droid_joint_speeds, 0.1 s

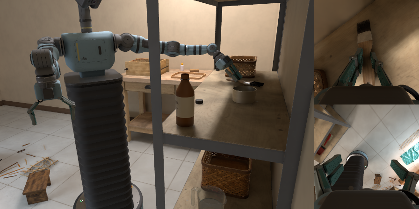R joints 70 0 45 0 -115 0, 553 -211 1126, 0 0 -100, 0 -100 0, 120. L joints 22 76 32 91 -51 -60, 355 787 1134, 65 34 -68, 20 -94 -27, 21. Torso joints 487. Camera 1443 -146 1454, -88 34 -33, 37 93 -4

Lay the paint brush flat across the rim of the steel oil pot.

[0.02, 0.00, -0.05, 0.00, 0.03, 0.00, 0.00, 0.83, -0.03, 0.34, -0.94, -0.55, 0.43, 0.92, 0.000]
